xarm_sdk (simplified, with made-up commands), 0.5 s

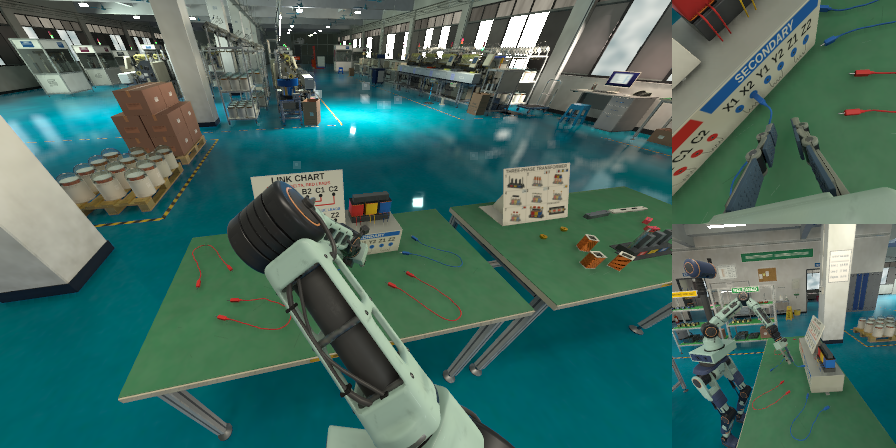R 613 118 100, 50 -15 -85, -31 -95 -1, 28. Base. Camera 6 143 752, 79 7 -61, 9 -100 0
arm.set_servo_cartesian([612.7, 117.6, 100.2, -179.2, -31.3, -18.6])
arm.set_gripper_position(172)
base.move(0.0, 0.0, 0.0)

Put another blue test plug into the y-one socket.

arm.set_servo_cartesian([548.9, 113.0, 102.2, -179.8, -31.4, -55.0])
